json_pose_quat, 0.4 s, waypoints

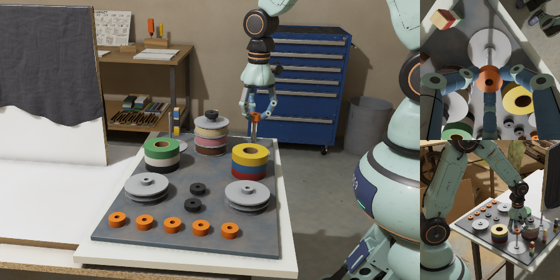R 349 -177 191, 0 0 -100, -27 96 0, 29, tips 0 -23 146, 19 10 146, -20 11 146. Base. Camera 411 840 554, 6 -91 -41, -100 -7 2
{"arm": {"position": [0.349, -0.177, 0.191], "rotation": [0.002, 0.135, -0.991, 0.000], "gripper": 0.029, "thumb": [0.000, -0.023, 0.146], "index": [0.019, 0.010, 0.146], "middle": [-0.020, 0.011, 0.146]}, "base": [0.000, 0.000, 0.000]}

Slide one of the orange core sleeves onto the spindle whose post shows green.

{"arm": {"position": [0.349, -0.177, 0.182], "gripper": 0.014, "thumb": [0.000, -0.012, 0.142], "index": [0.007, 0.002, 0.140], "middle": [-0.008, 0.004, 0.140]}}
